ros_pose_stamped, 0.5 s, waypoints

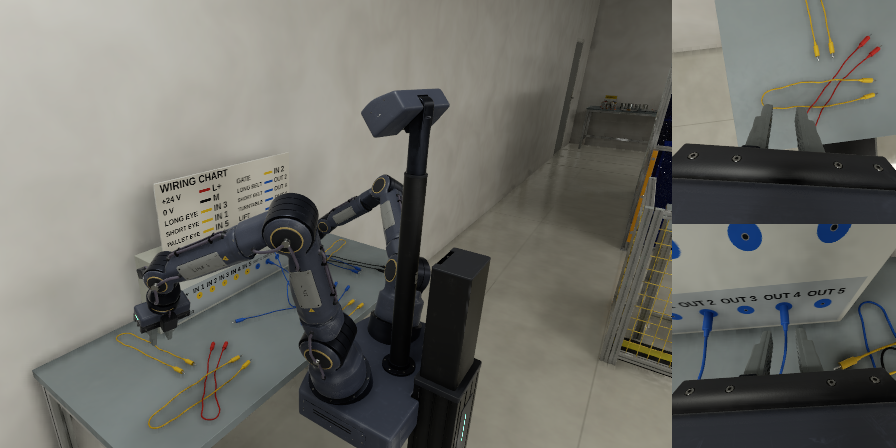R 675 -412 114, 72 0 -69, 0 -100 0, 26. L 408 407 254, 37 -7 -93, -21 -98 0, 26. Base. Camera -422 872 890, 53 -76 -37, -81 -58 2
right_pose: {position: {x: 0.6752, y: -0.4117, z: 0.1144}, orientation: {x: 0.919, y: -0.001, z: 0.393, w: 0.002}}
right_gripper: {position: 0.0262}
left_pose: {position: {x: 0.4076, y: 0.4070, z: 0.2535}, orientation: {x: 0.976, y: -0.103, z: 0.190, w: 0.018}}
left_gripper: {position: 0.0258}
base: {forward: 0.0000, left: 0.0000, turn_left: 0.000}

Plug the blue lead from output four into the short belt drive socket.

right_pose: {position: {x: 0.5950, y: -0.3113, z: 0.1564}, orientation: {x: 0.960, y: 0.142, z: 0.241, w: -0.033}}
left_pose: {position: {x: 0.4081, y: 0.4076, z: 0.2531}, orientation: {x: 0.976, y: -0.103, z: 0.190, w: 0.018}}
base: {forward: 0.0003, left: 0.0005, turn_left: 0.000}
